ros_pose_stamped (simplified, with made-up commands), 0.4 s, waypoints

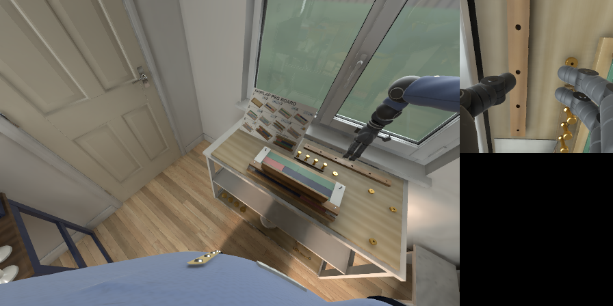R 805 -497 880, -1 1 -100, -91 41 2, 51, tips 0 -38 176, 15 36 178, -15 36 178. Base. Camera 131 10 1515, 63 15 -76, 23 -97 -1
pose: {position: {x: 0.8047, y: -0.4974, z: 0.8804}, orientation: {x: 0.543, y: -0.839, z: -0.008, w: 0.003}}
gripper: {position: 0.0512}
thumb: {thumb_x: 0.0000, thumb_y: -0.0377, thumb_z: 0.1765}
index: {index_x: 0.0152, index_y: 0.0360, index_z: 0.1780}
middle: {middle_x: -0.0152, middle_y: 0.0361, middle_z: 0.1780}
base: {forward: 0.0000, left: 0.0000, turn_left: 0.000}

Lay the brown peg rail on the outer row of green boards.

pose: {position: {x: 0.8302, y: -0.5300, z: 0.8121}, orientation: {x: 0.543, y: -0.839, z: -0.002, w: 0.002}}
gripper: {position: 0.0510}
thumb: {thumb_x: 0.0000, thumb_y: -0.0378, thumb_z: 0.1764}
index: {index_x: 0.0152, index_y: 0.0366, index_z: 0.1781}
middle: {middle_x: -0.0152, middle_y: 0.0367, middle_z: 0.1781}
